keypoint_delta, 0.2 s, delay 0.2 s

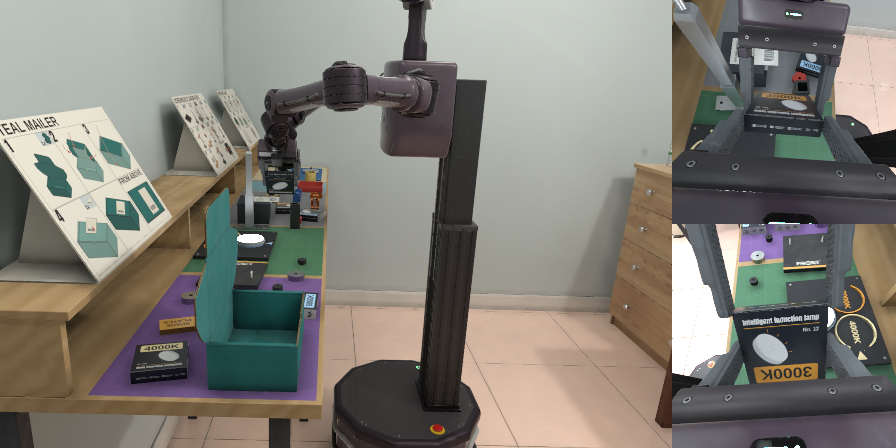R -164 328 1613, 1 66 -75, -100 0 -1, 88. L -164 287 1577, -1 74 67, 100 0 2, 90. Base. Camera 504, 1 28 96, 100 -3 0

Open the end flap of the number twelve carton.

R500501502495502500504502501 L500497494496499499505499500 B500500500
